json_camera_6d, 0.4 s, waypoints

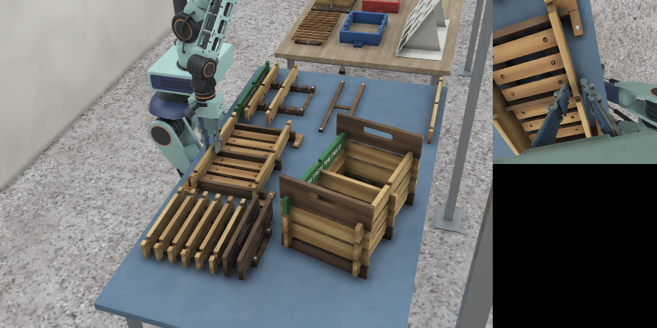R -112 -62 1848, 7 80 59, -94 -15 32, 26. Base. Camera 1944, -7 -79 -61
{"arm": {"position": [-0.112, -0.062, 1.848], "rotation": [-0.344, 0.580, -0.739, -0.936, -0.151, 0.317], "gripper": 0.026}, "base": [0.000, 0.000, 0.000]}

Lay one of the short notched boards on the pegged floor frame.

{"arm": {"position": [-0.133, -0.065, 1.791], "rotation": [-0.345, 0.579, -0.739, -0.936, -0.152, 0.318], "gripper": 0.026}, "base": [0.000, 0.000, 0.000]}
